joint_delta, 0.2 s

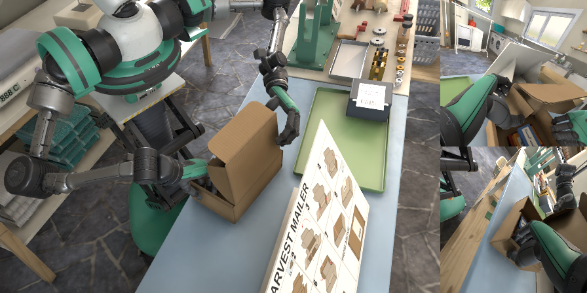R joints 48 50 -37 109 -90 77 115, 472 -137 50, 26 6 -96, -20 98 1, 3, tips 15 34 124, 24 52 125, 4 52 125, -12 52 120, -27 51 109. L joints 81 65 -82 122 35 -21 112, 534 56 153, 16 -85 -49, -99 -11 -13, 50, tips 15 -9 124, 23 -77 125, 4 -72 125, -12 -74 121, -28 -76 110. Torso joints 224. Base. Camera 938 -422 784, -54 42 -73, 68 72 -9

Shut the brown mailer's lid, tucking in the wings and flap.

R498499499496500498498497t503533485i496483491m501490495r500497498l501499499 L501514497506507507493523t500512499i499494500m500489500r500490500l501491499 B500500500
